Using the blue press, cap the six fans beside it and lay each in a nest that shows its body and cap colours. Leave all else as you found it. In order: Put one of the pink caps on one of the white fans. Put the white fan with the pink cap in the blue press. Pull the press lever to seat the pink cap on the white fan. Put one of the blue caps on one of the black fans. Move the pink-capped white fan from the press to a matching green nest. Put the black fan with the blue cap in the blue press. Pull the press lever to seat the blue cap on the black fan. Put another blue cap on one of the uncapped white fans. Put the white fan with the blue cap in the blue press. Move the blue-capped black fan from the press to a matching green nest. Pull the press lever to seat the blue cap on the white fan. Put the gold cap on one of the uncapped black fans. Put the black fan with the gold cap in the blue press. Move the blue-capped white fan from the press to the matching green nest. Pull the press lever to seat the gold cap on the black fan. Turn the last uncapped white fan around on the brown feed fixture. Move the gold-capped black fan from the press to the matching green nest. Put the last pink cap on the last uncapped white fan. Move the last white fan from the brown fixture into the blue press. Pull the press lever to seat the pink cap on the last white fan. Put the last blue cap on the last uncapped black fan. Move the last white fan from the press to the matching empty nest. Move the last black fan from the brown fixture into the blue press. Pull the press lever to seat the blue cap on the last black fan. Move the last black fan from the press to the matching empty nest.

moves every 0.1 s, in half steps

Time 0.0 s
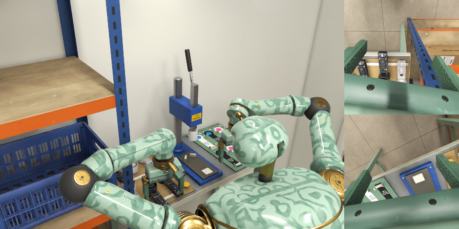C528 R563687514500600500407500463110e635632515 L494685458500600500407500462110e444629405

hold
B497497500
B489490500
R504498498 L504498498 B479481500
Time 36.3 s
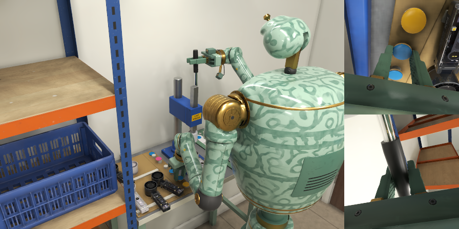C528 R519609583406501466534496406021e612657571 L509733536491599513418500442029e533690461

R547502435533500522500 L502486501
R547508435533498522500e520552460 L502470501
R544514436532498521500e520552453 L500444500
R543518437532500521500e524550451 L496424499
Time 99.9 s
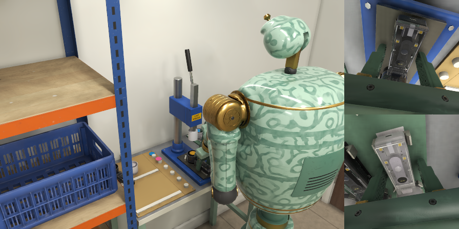C528 R547734614485597522418500443052e619659574 L537728551485597521418500442051e548691469

hold
R500496500 L500496500
R502482497 L501484498
R504462495500500500503 L499468494e504500505
R505434494 L491446486e498500506
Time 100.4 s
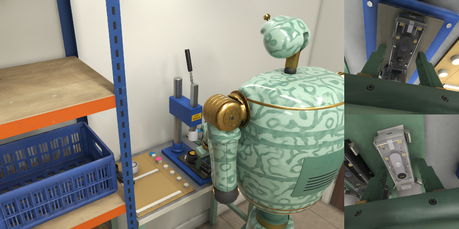C528 R548730614485597522418500443055e621659575 L537725551485597521419500442051e549691470

R501410491500498503500 L477432478e492500507
R494404488501490513500 L448450467496502499500e481500499
R485408489502482524500 L419480458494504498500e469502488
R479412492503478530500 L406496456495504496500e463502480
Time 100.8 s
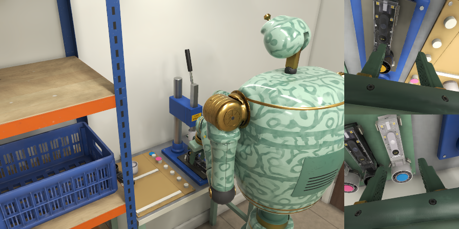C528 R547711612475594521422493437055e630657581 L526715544487597519418500443051e545691469

R476414492502476531500 L404500455496504499500
R476412492502476531500e540486520 L404500459496504499500e444496479
R479412492504476532500 L403500466494504498500e433494486
R478412489505478531500 L399500486494504498500e432492508
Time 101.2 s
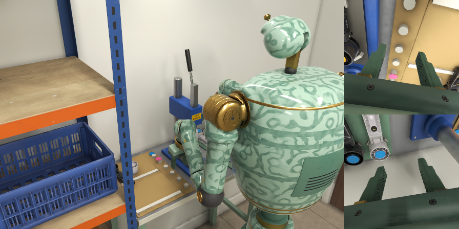C528 R542693610451585517437479425055e639654585 L506716536489598517416500446051e533690465

R477412491502478531500 L398500504494504498500
R477412491502476531500 L401502524496504499500
R478410489504476532500 L406502537496504499500
R478410489505478531500 L408502544497504498500
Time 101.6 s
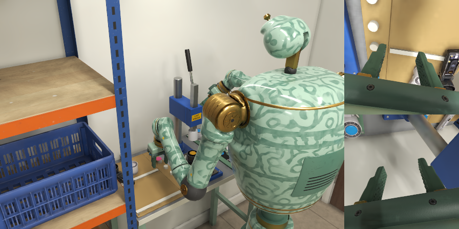C528 R537677609433574510454470416055e643653587 L487716539491599514415500448051e519688473

R481410489505478531500 L407500546497504498500
R481410489502478531500 L406500547496504499500
R481410489502478531500 L407502546496504499500
R481410489502478531500 L410502545496504499500
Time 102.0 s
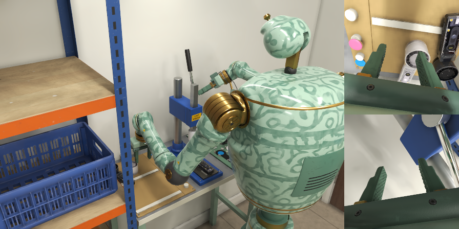C528 R532655606416554498479463409055e644651588 L465717550495599510413500451051e504680486

R482410487504476532500 L415502542
R482410487504476532500 L435500532497502500500
R485410487505478531500 L459500519
R485408487505478531500 L482500511
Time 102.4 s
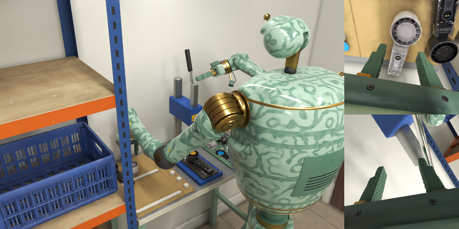C528 R528636604407534484503464407055e640649589 L451718557497600507412501453051e495671495

R485410487502478531500
R485410487502478531500
R488416486503480530500
R491436491503484522500
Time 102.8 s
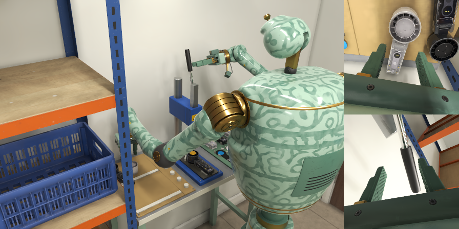C528 R525619601406516470523468408055e633646588 L450718557496600508412500453051e495671496

R495458494502490514500
R498478496500496507500
hold
hold
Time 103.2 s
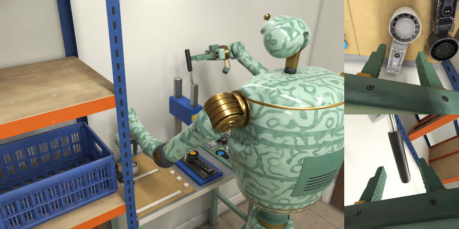C528 R524612600407508465532471410055e630644588 L450718557496600508412500453051e495671496

hold
R488502493 L496510509
R472502487 L491524519
R451502482502500501500 L487540528500502500500
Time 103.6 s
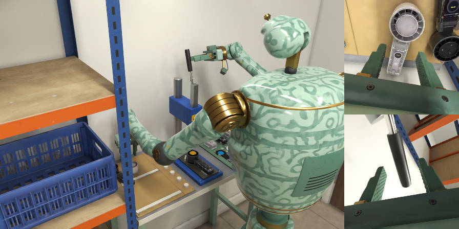C528 R520612599407508465532472410055e627644588 L449721560496600507412500453051e495669498

R441502476 L485550531
R449504478 L488548523
R466502485500500500465 L495540511
R484500491 L500532503
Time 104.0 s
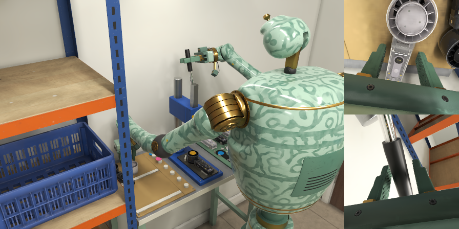C528 R511613595407507464532472410023e619642585 L447731563496600507411500454051e493665504

L502524501
R505496489505500504497 L500514500
R515492476510500507500 L500506500502500501478
R528488458519500514500 L501500498
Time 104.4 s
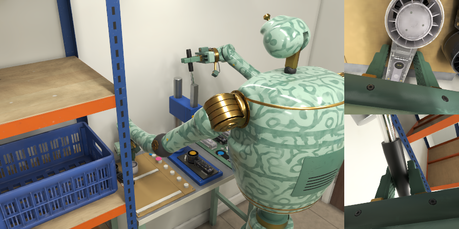C528 R512612592406506465533477408021e620644585 L447734564496600508411500454034e494665505

R537488446527500517508
R543490437530500520500
R546496434532498521500
R546502434531498522500 L500498500500500500494
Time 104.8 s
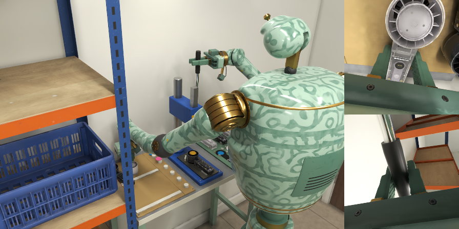C528 R521609580406499466534503406021e627653583 L447734563496600508411500454034e494665504

R546506434531498522500 L501496498
R546514434532500521500 L503484492
R544518436532500521500e527556463 L507466488498500499500
R543524437532498521500 L513444475495500496500
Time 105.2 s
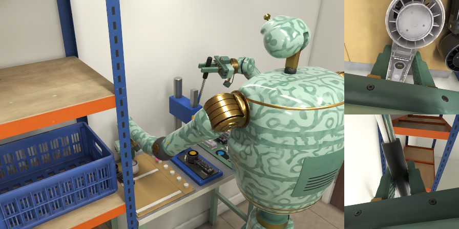C528 R531611566407492465531529410021e634663577 L448730562496600507411500454034e494667502

R542528439532498521500 L518426469491500496500
R541534441532500521500 L515436469489500495500
R540538442531500522500 L511456478489500495500
R539544444529498521500 L505478489
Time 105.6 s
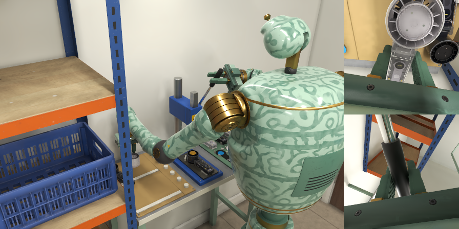C528 R539618554409485462524554419021e640674567 L451718557499600501412500453034e495669499

R536548447530498520500 L502490497497500498500
R534552450530500520500e540542438
R534554453530500520500e541540431
R532558456530500520500e542534432
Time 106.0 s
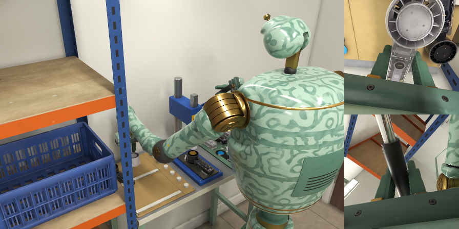C528 R546628544411480458515574434021e649683554 L451718556500600500412500453034e495669500

R530562460529500521500
R527566463529500521500
R524568468530500520500
R520568473530500520500
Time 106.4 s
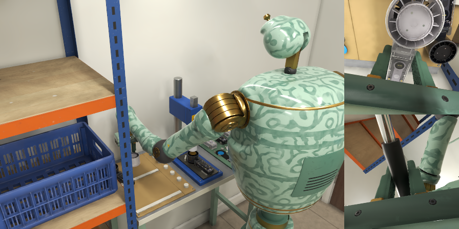C528 R552642536415476453501588453021e658688540 L451718556500600500412500453034e495669500

R518572476530500520500
R515574479529500518500
R512574484529500518500
R508564489525500516500
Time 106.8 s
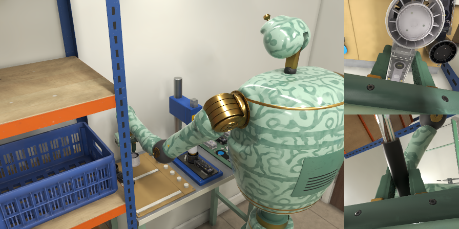C528 R555657532419474448487595473021e662690530 L451718556500600500412500453034e495669500

R506554492519500514500
R504538495513500509500
R502526497509500504500
R501516498
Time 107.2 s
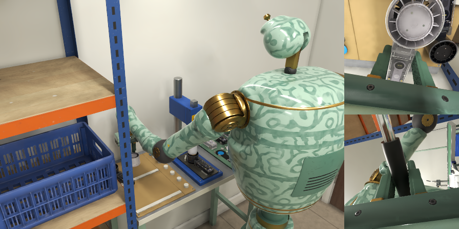C528 R555663531420474446480596482021e661690527 L451718556500600500412500453034e495669500

hold
hold
R500492500495498496500 L502498497500506500500
R499478502489498492500 L508498493500514500500
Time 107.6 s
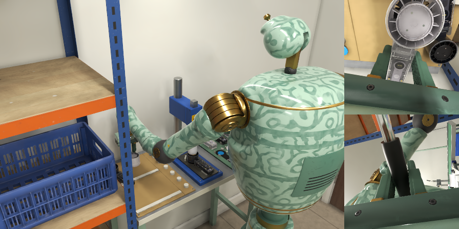C528 R555662531420474446482596480021e661690527 L451718556500600500410500456034e495669500

R496452505479500485500 L514500488500524500500
R493434510473500480500 L516500485500532500500
R489424515468498476500 L517500483499536502500
R486422519465498477500e483494550 L517500483499538502500
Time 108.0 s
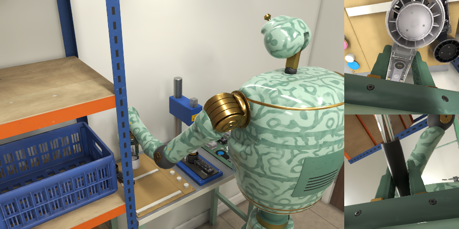C528 R554649534417476450496592462021e661689533 L455718553499600500402499478034e496671495

R482424524465500477500e475490554 L519500481498538499500
R479426529467500478500e471486563 L519498481498538499500
R475430534467500478500e466480570 L517500483500538500500
R473432537465500477500e461476570 L519502484500538500500
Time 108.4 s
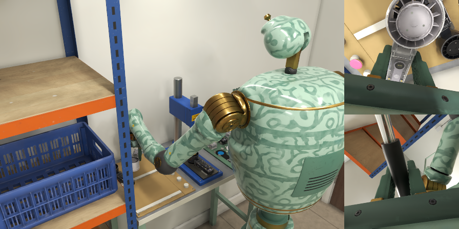C528 R549634540413479456510580441021e655687546 L459718549500600500400500507034e496674490

R469436542465500477500e458470571 L519500484500538500500
R467438545465500477500e456466570 L519500481499538502500
R465444548465500477500e454460566 L519500481500538500500
R463448550467500478500e455458561 L517500483500538500500
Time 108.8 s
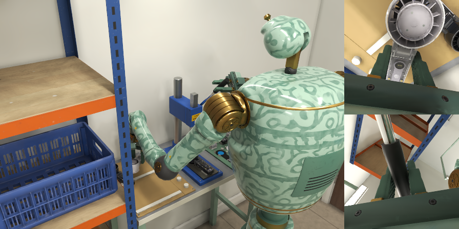C528 R542622550410484461522561424021e646679561 L463718545500600500406500535034e496676484

R461454553467500478500e459454556 L519500481500538500500
R459458556465500477500e461450553 L519500481497538500500
R456464560465500477500e462450549 L519498481497536500500
R457468563467500478500e464450546 L519500481500538500500
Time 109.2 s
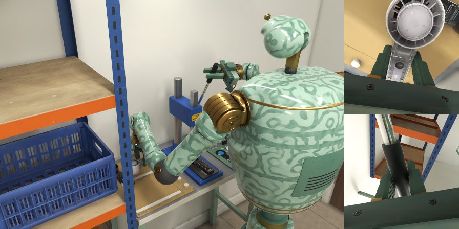C528 R534614561408489463530541414021e638669573 L466718542500600500417500556034e497676479

R456474564467502478500e468448541 L517500483500538500500
R453480565467502478500e468448534 L517500483500538500500
R453486565468502476500e467448528 L520500483500538500500
R453492565468502476500 L521500481500538497500
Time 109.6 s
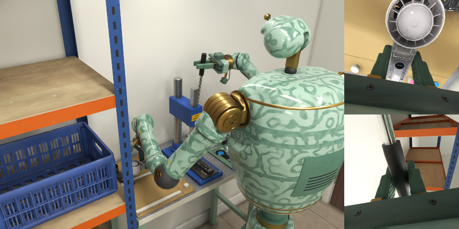C528 R524610576406498465535509407021e631657581 L471718538500600500440500580034e497677473

R453498565468502476500 L520500483500538497500
R454502563468500479500 L519498481500536497500
R456506560470500480500 L519498481500536497500
R460508555474502481500 L519498481500538497500
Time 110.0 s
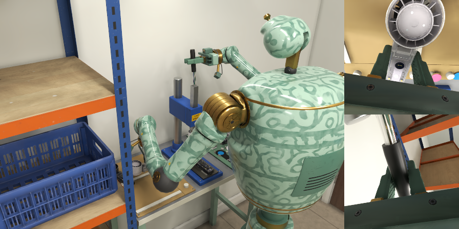C528 R514612590407504464535482408021e624647584 L475718534503600500464501593034e496676469

R470508540481502486500 L521500481500538497500e503502482
R481504526487502491534 L521498481501538496500e505504484
R491498513494502495500 L521500481501538496500
L519498481500538497500
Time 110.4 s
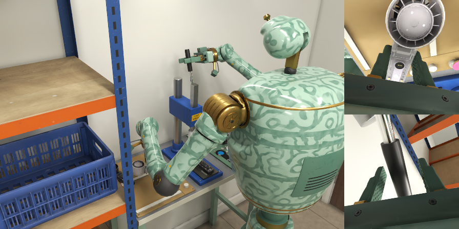C528 R510613595407507464533472410055e619642585 L479718530506600499492502600034e497677464

R500498500 L520500480500536497500
R503498500 L521500481500536497500
R516498505 L520498483500538497500e505500486
R535498510 L519498481500538497500e507502488
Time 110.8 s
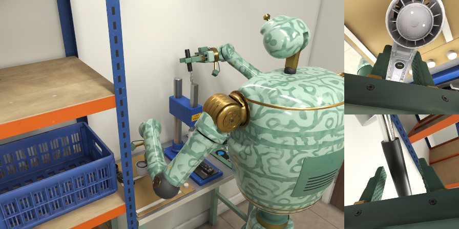C528 R513613595407508465532473409055e620642586 L483718527508600497520502598034e497676461

R561504518500502497500 L520498483500538497500
R580514516498504493500 L521500481500538497500
R574538497496510485500 L519502481500538497500
R559562474496516475500 L517504483500538497500e487488483
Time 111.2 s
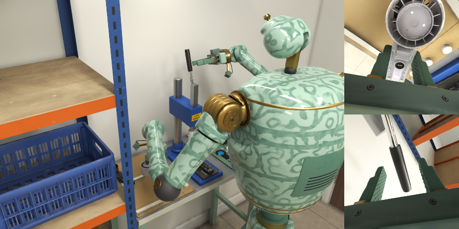C528 R527618597406514470524469408055e634646589 L487718523509599494546501589034e498676457

R548576458497520470500 L513508485500538497500e488488486
R544582453497522470500 L511512488500536497500e501498491
R544584453497522470500 L510524490501536498500
R544584453496520468500e549514494 L509534491500536500500
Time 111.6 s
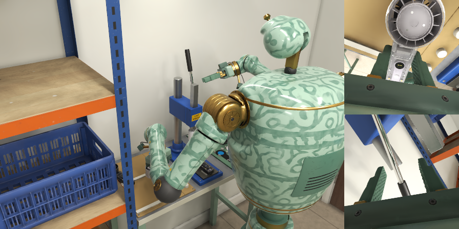C528 R537636587407534485501464407055e650651589 L489722520509599491569500572034e498676455

R544584453496520468500 L504540495499534502500
R543584455496520468500 L500540500500530503500
R543584455496522468500 L499532502502520501500
R540584455495522469500 L500524500502510501500
